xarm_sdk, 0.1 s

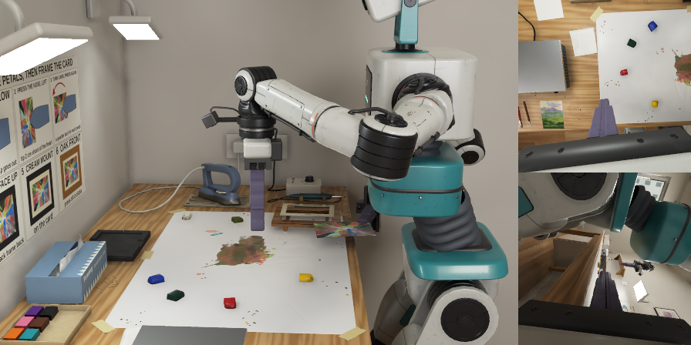R 136 -223 35, 24 97 0, 0 0 100, 0. L 359 330 208, 0 0 -100, 12 -99 0, 0. Base. Camera 231 1567 617, 10 -97 -24, -100 -10 -1
right.set_servo_cartesian([136.3, -222.8, 35.2, 90.2, 0.0, 166.2])
right.set_gripper_position(0)
left.set_servo_cartesian([359.4, 330.4, 207.7, 180.0, 0.0, 7.1])
left.set_gripper_position(0)
base.move(0.0, 0.0, 0.0)

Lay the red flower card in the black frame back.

right.set_servo_cartesian([137.7, -216.9, 83.1, 89.9, 0.0, 166.2])
left.set_servo_cartesian([359.4, 330.1, 207.5, 179.9, 0.0, 7.1])
base.move(0.1, 0.0, 0.0)
